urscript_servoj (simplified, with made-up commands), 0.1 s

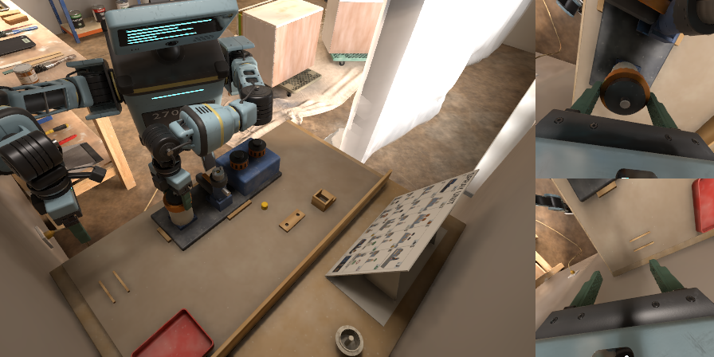R joints 146 42 -105 75 -71 99 111, 577 -315 234, 1 0 -100, 98 19 0, 83. L joints 126 -5 -87 69 97 -95 -165, 503 -95 139, 1 0 -100, 86 51 1, 77. Torso joints 394. Base. Camera 1095 -101 835, -61 30 -74, 39 92 5
right: servoj([2.5473, 0.7279, -1.8385, 1.3142, -1.2436, 1.7253, 1.9371])
right: rq_move(62)
left: servoj([2.2073, -0.0954, -1.5217, 1.1961, 1.6881, -1.6593, -2.8827])
left: rq_move(77)
set_torso([0.394])
set_base([0.000, 0.000, 0.0000])

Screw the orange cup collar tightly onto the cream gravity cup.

left: servoj([2.2050, -0.0949, -1.5184, 1.1972, 1.6843, -1.6609, -2.9223])
left: rq_move(85)
